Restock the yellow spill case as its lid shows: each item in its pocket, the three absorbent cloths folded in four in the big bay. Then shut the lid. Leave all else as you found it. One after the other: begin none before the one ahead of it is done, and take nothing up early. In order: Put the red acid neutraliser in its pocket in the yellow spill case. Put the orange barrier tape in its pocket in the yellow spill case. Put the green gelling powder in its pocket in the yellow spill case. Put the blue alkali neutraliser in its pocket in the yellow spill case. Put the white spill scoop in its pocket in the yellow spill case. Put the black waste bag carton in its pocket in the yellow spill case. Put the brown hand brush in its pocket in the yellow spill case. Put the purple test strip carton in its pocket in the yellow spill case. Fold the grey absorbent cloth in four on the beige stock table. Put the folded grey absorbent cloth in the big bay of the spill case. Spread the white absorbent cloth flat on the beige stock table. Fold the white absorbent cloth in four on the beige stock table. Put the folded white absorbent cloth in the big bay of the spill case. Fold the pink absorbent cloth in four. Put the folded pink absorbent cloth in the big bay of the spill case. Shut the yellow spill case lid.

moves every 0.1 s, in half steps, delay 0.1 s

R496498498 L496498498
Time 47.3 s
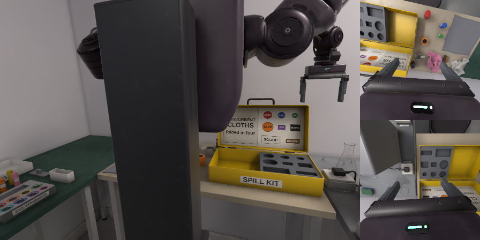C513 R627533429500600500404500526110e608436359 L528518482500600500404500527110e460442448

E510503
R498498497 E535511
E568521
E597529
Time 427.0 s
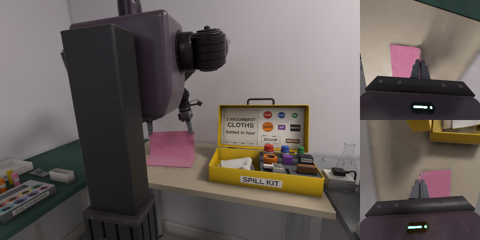C513 R510582510520598496480500402003e539470467 L451584521500600499520501598003e393474498

R507524523e482534509 L504526522
R505520517e488534507 L503520518
R506516510e490532506 L503514512
Re493520505 L502506506
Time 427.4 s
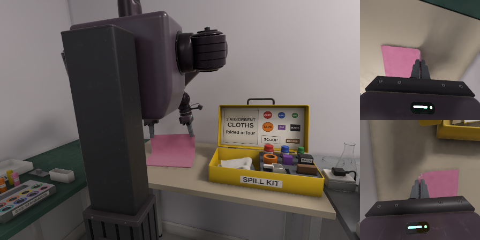C513 R511588515520598496480500402003e536477469 L452590527500600500520500598003e397478499

hold
hold
R501498497
hold
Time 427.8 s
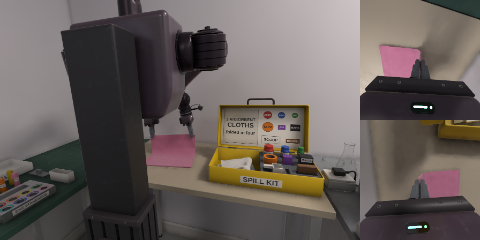C513 R511589515520598496480500402003e536479469 L453591527500600500520500598003e398478499

R502498495499500498500 L499498496
R500500485 L497498488
R497500475 L495498476
R495500465 L493500466
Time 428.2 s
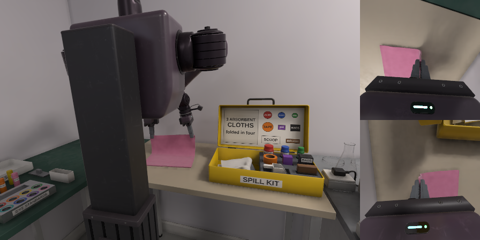C513 R511589514521598496480500402003e536479469 L452591526500600500520500598003e397478499

R492500458 L493500460501502502500
R491502456 L492500458
R493504455500502500500 L493502460
R494508457 L493506462
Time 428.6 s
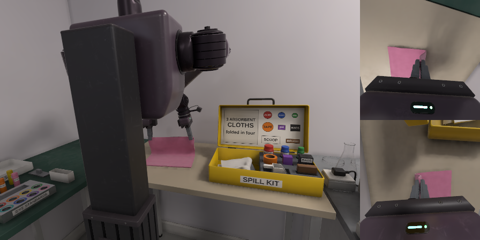C513 R509589505521598496480501402003e540478468 L450591517499600500521500598003e394478498

R492510458 L493510460
R492512458499500503500 L493512460e484522498
R492516458 L493514462e484526498
R493518460 L492516464e488518498
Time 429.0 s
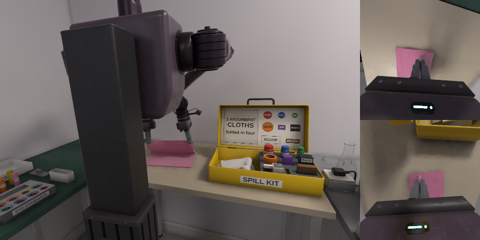C513 R507592496520598496479500402003e543479467 L449594509500600500520500598003e390481498

R493520462 L493518466e496514500
R494522464501500502500 L493520466e493522498
R495524465 L494522468e490530497
R496528467501500502500 L494526468e490530497
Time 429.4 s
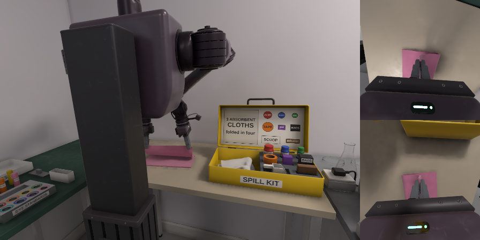C513 R506597488519598496478500402003e544482467 L447598502499600500521500598003e388485497

R495530470e507532497 L495526470e497524499
R495532472501498502500e513544495 L496528474e503518501
R496532474 L496530478e504520500
R498532479501500502500 L497530482e504520500
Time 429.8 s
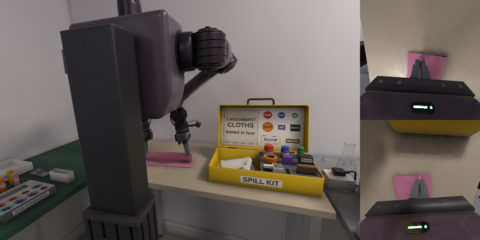C513 R504604482518598496479500402003e546489466 L446605496499600500521500598003e386491497

R499530486501500504500 L496528484e507516502
R499524487 L497522488e507512502
R499516492e507524495 L499514492e504508500
R500510494 L500508494e505502502
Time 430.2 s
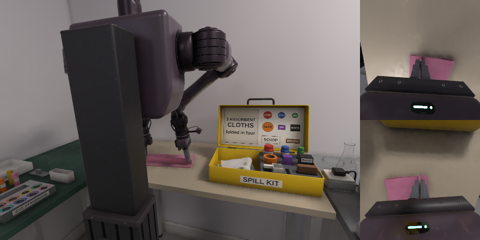C513 R504610479516599497479500402003e547493466 L445610493499600500521500598003e387495496

Le503502501
hold
hold
R500500496500500500527 L499500496500500500527
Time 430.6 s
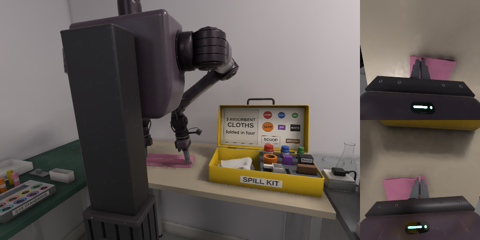C513 R503611479516599497479500402003e547496465 L445611493499600500521500598003e388495496

R502498493 L498498494
R501498491 L499498492
R500498494 L499498492
R500498494
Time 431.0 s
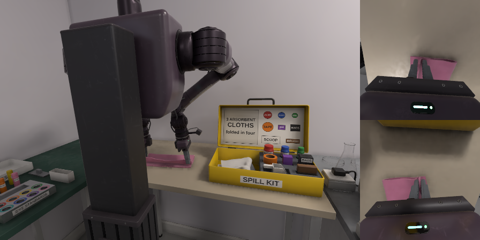C513 R503611478516599497479500402013e548496465 L445611492499600500521500598019e387495496

L500498496
hold
hold
hold
R497494482 L499494487
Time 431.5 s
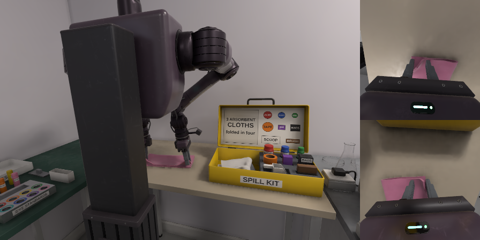C513 R503611478516599497479500402030e548496465 L445611492499600500521500598030e387495496

R493484466 L497490475
R490466465 L496480469
R489454472501504502500 L494472468
R488460485502516506500 L490466476
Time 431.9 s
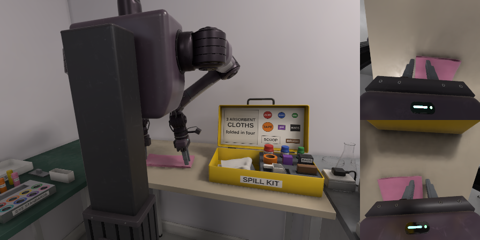C513 R502607473516599497479500402030e549494465 L444609488500600500521500598030e386495496

R488472496504528509500 L486464486
R486478503504532509500 L479466495
R485480506504532509500 L471472503
R483480505504532511500e518494491 L466474507
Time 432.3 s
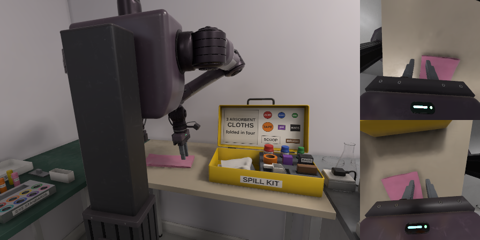C513 R499600471510599497462501408030e554492463 L441601484500600500521500598030e380491494

R483480507506534510500 L464474508e454494475
R483480511506534509500 L464474508
R484482513503534507500 L464476508
R485484517501534504500 L466476511
